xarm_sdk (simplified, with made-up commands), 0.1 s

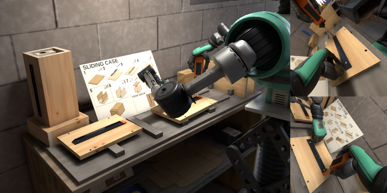R 419 -104 1039, 5 1 -100, 88 48 5, 37, tips 15 19 124, 21 71 125, 4 71 125, -12 72 122, -28 67 109. L 461 90 893, 1 -5 -100, 6 100 -5, 9, tips 16 -29 124, 15 -64 125, 6 -44 74, -10 -40 66, -21 -39 60. Base. Camera -309 1041 1454, 64 -67 -38, -73 -68 -3
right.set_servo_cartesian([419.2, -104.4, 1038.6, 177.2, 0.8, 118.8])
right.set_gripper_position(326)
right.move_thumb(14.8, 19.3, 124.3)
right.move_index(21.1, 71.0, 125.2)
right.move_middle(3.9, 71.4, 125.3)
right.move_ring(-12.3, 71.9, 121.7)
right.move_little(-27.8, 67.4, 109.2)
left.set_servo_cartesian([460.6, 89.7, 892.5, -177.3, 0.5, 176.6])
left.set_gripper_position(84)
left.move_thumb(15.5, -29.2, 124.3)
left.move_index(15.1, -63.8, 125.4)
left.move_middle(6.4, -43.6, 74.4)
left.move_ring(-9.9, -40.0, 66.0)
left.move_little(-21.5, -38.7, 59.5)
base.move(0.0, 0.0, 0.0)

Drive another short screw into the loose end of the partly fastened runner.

right.set_servo_cartesian([421.4, -104.6, 1037.1, 177.2, 0.9, 112.0])
right.set_gripper_position(195)
right.move_thumb(14.7, 38.4, 120.3)
right.move_index(20.8, 60.2, 122.5)
right.move_middle(4.5, 64.9, 123.4)
right.move_ring(-12.0, 69.5, 121.3)
right.move_little(-27.7, 67.7, 109.1)
left.set_servo_cartesian([459.9, 89.9, 883.4, -176.9, 0.2, 176.5])
left.set_gripper_position(95)
left.move_thumb(13.8, -28.2, 124.8)
left.move_index(14.5, -64.4, 124.8)
left.move_middle(6.3, -43.4, 73.6)
left.move_little(-21.2, -38.6, 59.4)
base.move(-0.1, 0.0, 0.0)
